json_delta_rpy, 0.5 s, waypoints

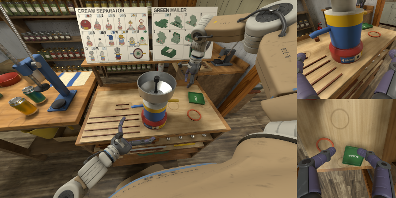R 457 -471 207, 0 1 -100, 90 -44 0, 45, tips 0 -31 146, 0 30 146. L 326 -83 150, 50 -83 -23, -86 -52 0, 126, tips 0 93 133, 0 -92 134. Base. Head -24 47. Camera 92 -34 606, 62 -28 -73, -41 -91 0

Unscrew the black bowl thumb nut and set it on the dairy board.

{"right": {"position": {"x": 0.0, "y": -0.1, "z": -0.1}, "thumb": {"thumb_x": 0.0, "thumb_y": -0.2, "thumb_z": 0.0}, "index": {"index_x": 0.0, "index_y": 0.4, "index_z": 0.1}}, "left": {"position": {"x": 41.8, "y": -58.7, "z": -15.7}, "rotation": {"roll": -0.4, "pitch": 0.2, "yaw": -1.0}, "thumb": {"thumb_x": 0.0, "thumb_y": -4.8, "thumb_z": 3.9}, "index": {"index_x": 0.0, "index_y": 4.0, "index_z": 3.4}}, "base": {"forward": 0.2, "left": 0.0, "turn_left": 0.0}}
